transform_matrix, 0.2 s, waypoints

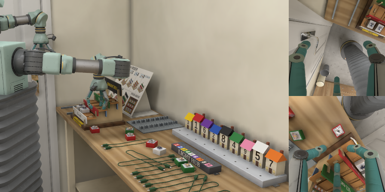R 441 -345 126, -2 2 -100, 44 90 1, 62, tips 0 -39 146, 34 19 146, -33 20 146. L 614 69 340, 0 0 -100, 0 -100 0, 142, tips 0 82 147, 71 -41 147, -71 -41 147. Base. Camera -1396 -1044 666, 94 23 -24, 24 -97 1
right matrix: -0.896 0.443 -0.016 0.441 0.443 0.896 0.024 -0.345 0.025 0.014 -1.000 0.126; gripper: 0.062; thumb: 0.000 -0.039 0.146; index: 0.034 0.019 0.146; middle: -0.033 0.020 0.146
left matrix: 1.000 0.000 -0.002 0.614 0.000 -1.000 0.002 0.069 -0.002 -0.002 -1.000 0.340; gripper: 0.142; thumb: 0.000 0.082 0.147; index: 0.071 -0.041 0.147; middle: -0.071 -0.041 0.147
base: 0.000 0.000 0.000

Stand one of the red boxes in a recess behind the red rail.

right matrix: -0.876 0.482 -0.016 0.405 0.481 0.876 0.025 -0.403 0.026 0.015 -1.000 0.120; middle: -0.034 0.020 0.146
left matrix: 1.000 0.000 -0.002 0.614 0.000 -1.000 0.001 0.069 -0.002 -0.001 -1.000 0.340
